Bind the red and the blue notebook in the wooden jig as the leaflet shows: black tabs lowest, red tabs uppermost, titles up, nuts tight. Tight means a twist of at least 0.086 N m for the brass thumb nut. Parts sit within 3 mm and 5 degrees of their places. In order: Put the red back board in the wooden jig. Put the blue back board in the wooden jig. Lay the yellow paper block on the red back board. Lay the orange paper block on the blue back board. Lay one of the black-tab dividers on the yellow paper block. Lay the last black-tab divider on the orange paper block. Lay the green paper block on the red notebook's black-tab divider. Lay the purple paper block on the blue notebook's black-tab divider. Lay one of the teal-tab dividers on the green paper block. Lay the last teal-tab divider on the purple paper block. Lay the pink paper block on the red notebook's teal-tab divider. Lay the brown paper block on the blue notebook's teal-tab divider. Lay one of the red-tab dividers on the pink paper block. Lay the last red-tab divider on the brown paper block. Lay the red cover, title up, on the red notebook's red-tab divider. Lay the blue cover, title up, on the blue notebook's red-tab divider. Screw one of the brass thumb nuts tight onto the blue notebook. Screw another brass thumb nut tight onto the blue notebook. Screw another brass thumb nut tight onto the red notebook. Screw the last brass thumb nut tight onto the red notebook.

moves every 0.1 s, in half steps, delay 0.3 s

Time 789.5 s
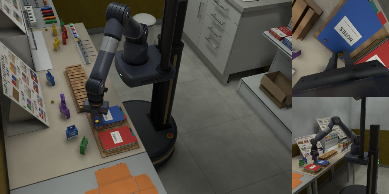C543 R463786509500600500600500490022e484673571

R501500503500380500500
R499500502500378500500
R499498502498380499500
R501498503499382497500
R501498503501380498500
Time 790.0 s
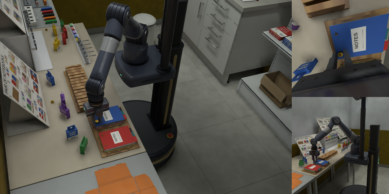C543 R463786509500600500575500566022e484674571

R501498503500380500500
R501500503500380500500
R501498503500382500500
R500498500500378500500
R500498500499380497500
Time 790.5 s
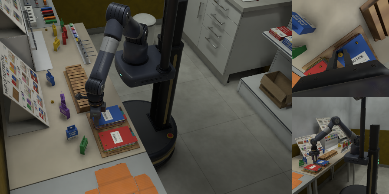C543 R463786509500600500474500597022e484674571

R501500503501380498500
R501500503500382500500
R501498503500380500500
R501498503500380500500
R499498502498380499500
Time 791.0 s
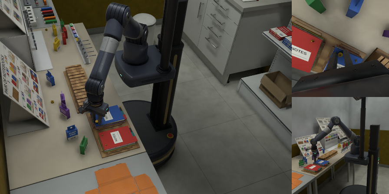C543 R463786509500600500402500518022e485674571

R499498502499380497500
R499498502500380500500
R502500501500380500500
R502498501500380500500
R501498503500382500500
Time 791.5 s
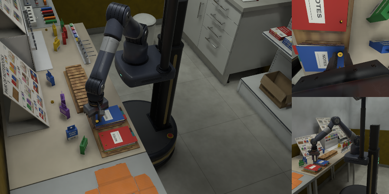C543 R463786509500600500441500419022e484674571

R501498503498382499500
R501498503498380499500
R499498502500380500500
R499500502500408500478
R501500503500456500500
